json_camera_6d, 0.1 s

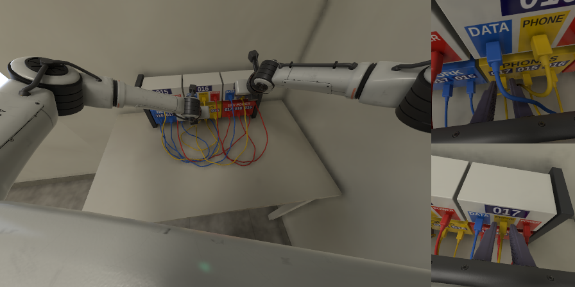R 121 -218 656, -9 -11 99, 99 -11 8, 27. L -103 -126 726, -8 -4 100, 99 -11 8, 27. Base. Camera 579, 0 -59 -81
{"right": {"position": [0.121, -0.218, 0.656], "rotation": [-0.101, -0.988, -0.118, 0.991, -0.110, 0.079], "gripper": 0.027}, "left": {"position": [-0.103, -0.126, 0.726], "rotation": [-0.110, -0.993, -0.049, 0.991, -0.114, 0.077], "gripper": 0.027}, "base": [0.000, 0.000, 0.000]}

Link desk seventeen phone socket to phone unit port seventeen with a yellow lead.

{"right": {"position": [0.122, -0.217, 0.654], "rotation": [-0.101, -0.988, -0.118, 0.991, -0.110, 0.079], "gripper": 0.027}, "left": {"position": [-0.102, -0.126, 0.721], "rotation": [-0.111, -0.993, -0.047, 0.990, -0.114, 0.078], "gripper": 0.027}, "base": [0.000, 0.000, 0.000]}
